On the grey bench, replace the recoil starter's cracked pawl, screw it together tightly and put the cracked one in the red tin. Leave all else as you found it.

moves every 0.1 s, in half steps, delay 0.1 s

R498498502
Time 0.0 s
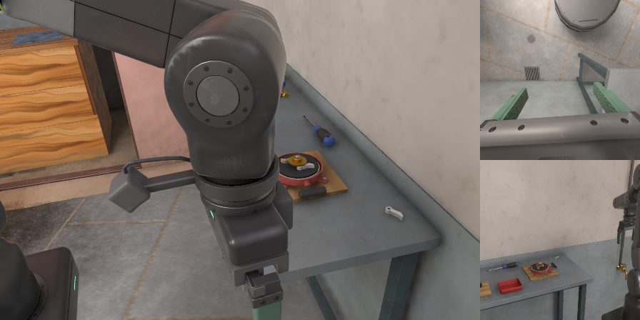C532 R498584314500600500469500595110e421484343

B503503498
B512512494
B523524488
B533533484
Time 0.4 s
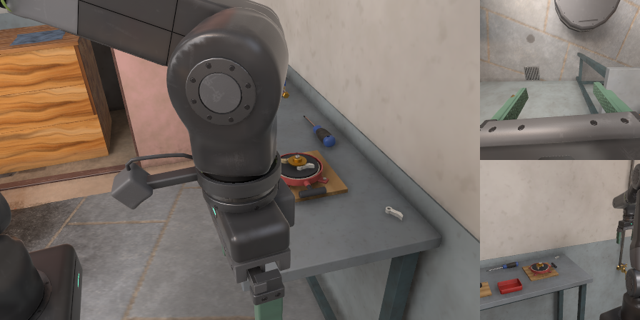C532 R500584317500600500471500596110e423483349

B537537482
B537536482
B532532484
R498500498 B524524488
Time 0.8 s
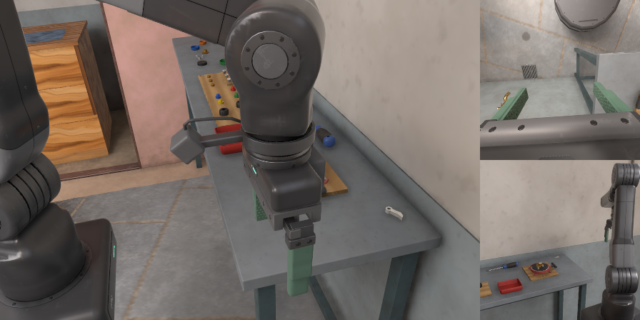C532 R508584330500600500476500597110e432484363

B513513493
hold
hold
hold
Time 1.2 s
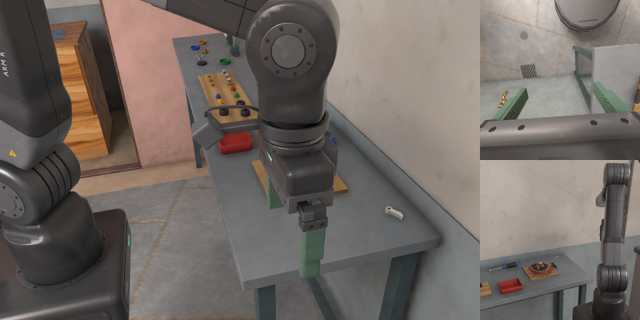C532 R511584333500600500478500597110e437483370

hold
hold
hold
hold
R503504525500506500460
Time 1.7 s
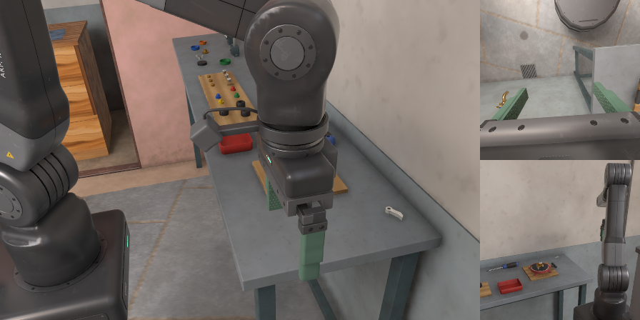C532 R511584333500600500478500597110e437484370

R509508551500514500460
R514514579500522500460
R517518600500528500500
R520520613500530500460
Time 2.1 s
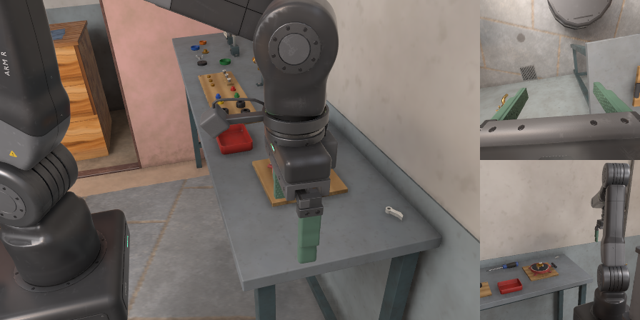C532 R514587346500600500490500600097e437483374

R522522617500532500463
R523522618500532498500
R523522618502532498500
R521522619502534500500
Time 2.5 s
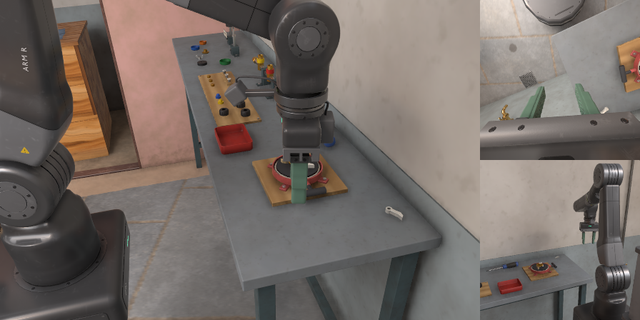C532 R518591369500600499512501599050e440484380

R523522620502534500500
R523520618500532498500
R522522617500532498500
R522522617502534498500
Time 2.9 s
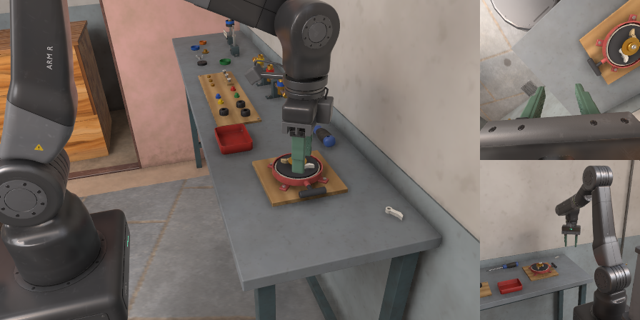C532 R523596395500600499537501593050e446487389

R523522618502534500500
R523520618502532500500
R523522618502532498500
R523522618500534498500
